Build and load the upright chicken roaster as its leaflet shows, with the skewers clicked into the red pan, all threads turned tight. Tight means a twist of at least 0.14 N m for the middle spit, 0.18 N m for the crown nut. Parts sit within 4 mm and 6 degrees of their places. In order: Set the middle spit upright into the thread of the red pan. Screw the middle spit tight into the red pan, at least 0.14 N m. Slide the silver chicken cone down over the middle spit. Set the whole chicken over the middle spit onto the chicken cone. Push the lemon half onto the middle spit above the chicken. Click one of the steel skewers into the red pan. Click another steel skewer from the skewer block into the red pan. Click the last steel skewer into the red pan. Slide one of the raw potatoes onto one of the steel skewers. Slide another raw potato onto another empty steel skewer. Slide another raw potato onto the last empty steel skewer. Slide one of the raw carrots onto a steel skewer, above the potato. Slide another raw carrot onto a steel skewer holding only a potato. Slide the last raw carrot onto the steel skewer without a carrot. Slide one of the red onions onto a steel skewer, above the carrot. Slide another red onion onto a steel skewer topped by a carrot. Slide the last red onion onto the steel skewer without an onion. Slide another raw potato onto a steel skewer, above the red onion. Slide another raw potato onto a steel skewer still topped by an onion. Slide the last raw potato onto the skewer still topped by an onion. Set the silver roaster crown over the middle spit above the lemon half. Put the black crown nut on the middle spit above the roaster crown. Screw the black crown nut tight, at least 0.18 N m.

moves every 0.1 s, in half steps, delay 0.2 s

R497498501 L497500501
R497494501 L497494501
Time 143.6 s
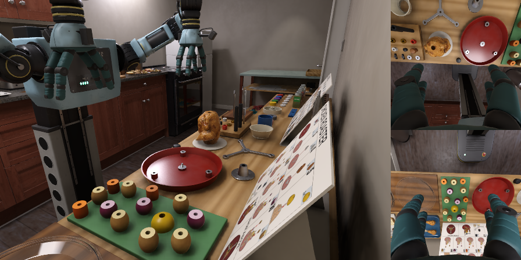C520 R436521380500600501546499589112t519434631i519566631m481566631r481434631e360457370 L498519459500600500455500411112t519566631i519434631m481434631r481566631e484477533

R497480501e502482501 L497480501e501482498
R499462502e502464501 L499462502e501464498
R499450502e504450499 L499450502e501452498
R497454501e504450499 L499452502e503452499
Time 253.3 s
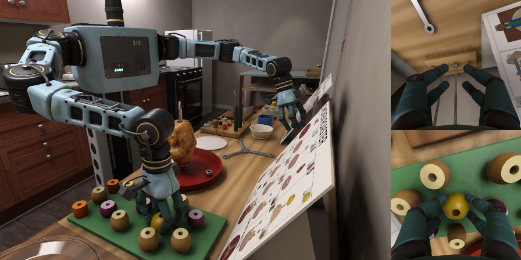C520 R480592354500600500425500566031t519475632i519523632m481528632r481473631e409520378 L592568447528591470572501569025t518521631i519479631m481479631r481521631e540505529

Rm500488497
Ri500491497
Rt500506499i500490497
hold
hold
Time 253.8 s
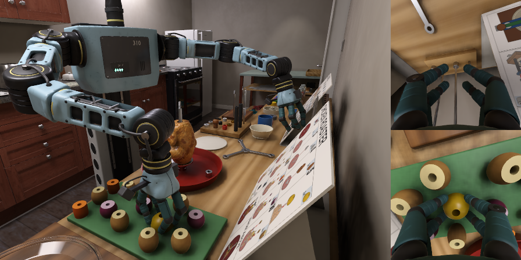C520 R480592354500600500425500566026t519480631i519522631m481525631r481476631e409520378 L592568446528591470572501569025t518521631i519479631m481479631r481521631e540505529

R498464506
R500426513
R504396536
R508384562i500489496m500488497r500511497
R513382589500500500500t499507498i500487496m500487497r500513496e493456489
R516380605t499508497i500486495m500485496r500514495
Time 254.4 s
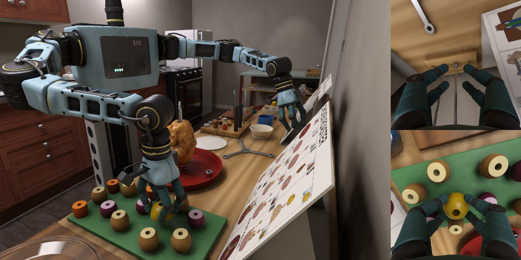C520 R480580358500600500425500566026t519480631i519522631m481525631r481477631e406515376 L592569446528591470572501569025t518521631i519479631m481479631r481521631e540505529

R517382614m500486496
R518382617502500501500r500514496
R517380619t500507498
R517380619
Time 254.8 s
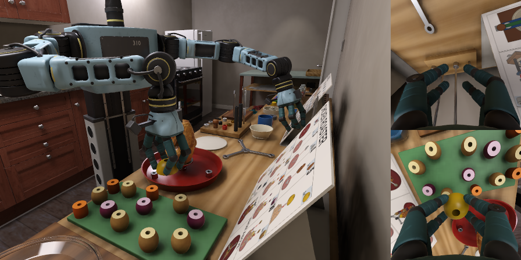C520 R483560375500600499425501566024t519480630i519521631m481525631r481477630e407508375 L592569447528591470572501569025t518521631i519479631m481479631r481521631e540505529

R517382621e552446516
R518388623e558430523 Le502498494
R520402635e558420529
R520422641e564426540 Le499506496
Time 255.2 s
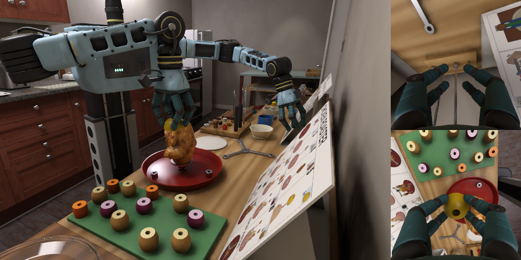C520 R487540395500600499425501566024t519480630i519521630m481524631r481477631e415499377 L592568447528591470572501569025t518521631i519479631m481479631r481521631e540504529

R518450629e560448540
R514478609501500498500
R510492574
R504498544
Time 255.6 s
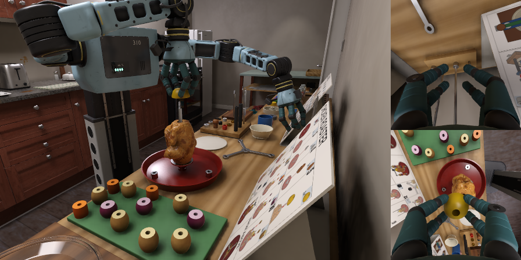C520 R491528417500600499425501566024t519480630i519521630m481524631r481477631e425489384 L592569447528591470572501569025t518521631i519479631m481479631r481521631e540505529

R500498519
hold
R497500503502500501500
R497500501
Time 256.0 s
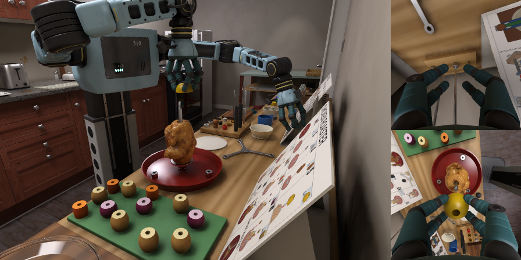C520 R492527425501600499425501566024t519480630i519521630m481524631r481477631e428488386 L592569446528591470572501569025t518521631i519479631m481479631r481521631e540505529

hold
hold
hold
hold
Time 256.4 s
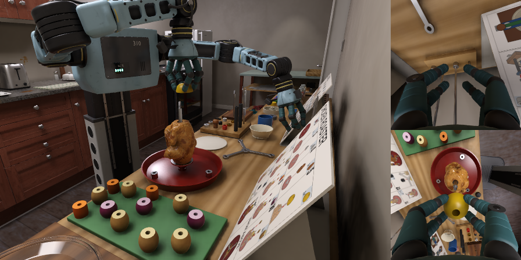C520 R492528425500600500425500566024t519480630i519521630m481524631r481477631e428489386 L592569447528591470572501569025t518521631i519479631m481479631r481521631e540505529

hold
R496498499
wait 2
R484508486
R475518474
R471528468
R478530473
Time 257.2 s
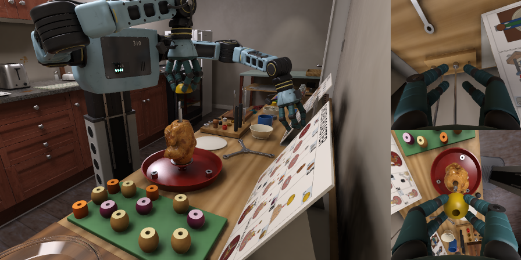C520 R490529423500600500425500566024t519480630i519521630m481524631r481477631e426490384 L592569447528591470572501569025t518521631i519479631m481479631r481521631e540505529

R486530485
R491530495
R496530501
R496530501
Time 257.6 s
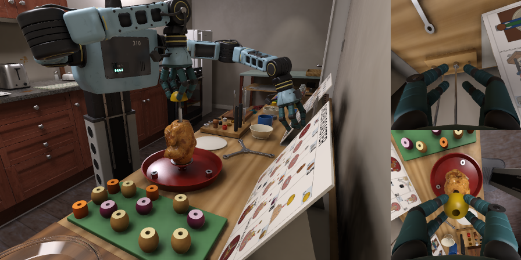C520 R488534419500600500425500566024t519480630i519521630m481524631r481477631e422493381 L592569446528591470572501569025t518521631i519479631m481479631r481521631e540505529

R496530499
R496534499
R498542499
R497548501e497518497
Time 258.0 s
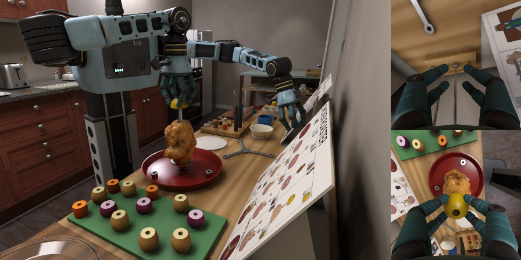C520 R488540419500600500425500566024t519480630i519521630m481524631r481477631e422495381 L592569447528591470572501569025t518521631i519479631m481479631r481521631e540505529

R498560499e497522497
R499568497
R498542495
R492514497
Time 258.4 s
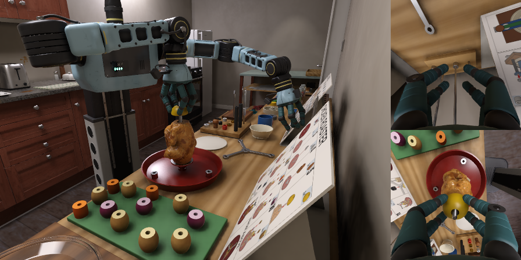C520 R488548420500600500425500566024t519480630i519520630m481524630r481477631e422498381 L592569447527591470572501569025t518521631i519479631m481479631r481521631e540505529

Ri500487496m500485496r500513496
hold
hold
Rt500506498i500490497m500490497r500511497
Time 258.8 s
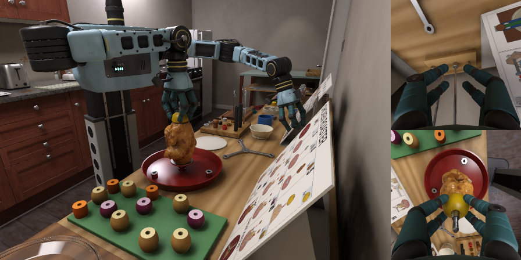C520 R488549420500600500425500566024t519480630i519520630m481524630r481477631e421499381 L592569447528591470572501569025t518521631i519479631m481479631r481521631e540504529

Rt500502499i500497499m500496499r500504499
Rt500499500i500501500m500501500r500499500
Rt500497500i500503500m500503500r500497500
Rt500495500i500505500m500505500r500495500
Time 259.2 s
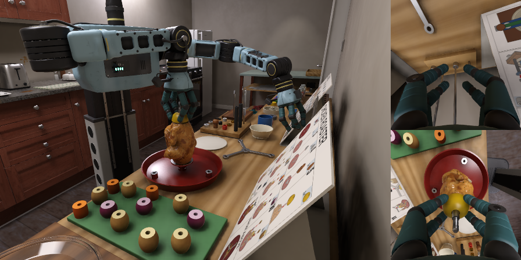C520 R488549420500600500425500566026t519479630i519521630m481525631r481476631e421499381 L592569447528591470572501569025t518521631i519479631m481479631r481521631e540504529

Rt499487501i500513501m500511500r500489500
Rt499489501m500512500r500488500
Ri500507500m500506500r500494500
Ri500503500m500500501r500499500
